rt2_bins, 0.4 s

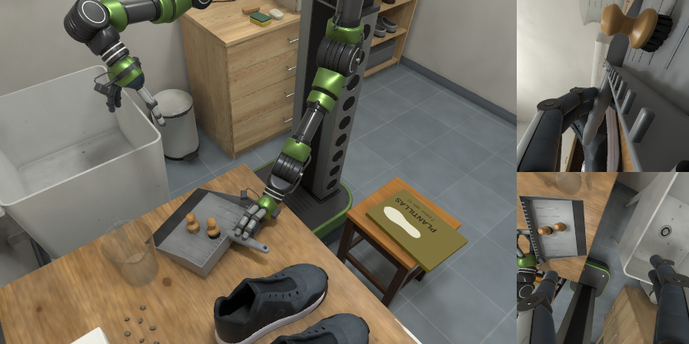R 640 69 321, 0 0 -100, 46 -89 0, 126, tips 0 -75 146, 12 74 147, -12 74 147. L 547 388 64, 93 37 -1, 2 -8 -100, 18, tips 0 17 143, 12 -15 145, -12 -20 146. Camera 840 868 918, -40 -55 -73, -81 59 0

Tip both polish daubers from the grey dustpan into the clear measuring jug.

0 128 128 128 128 128 128 0 128 128 128 128 128 128 128 128 128 127 128 132 125 127 128 250 128 123 125 128 133 125 128 132 125
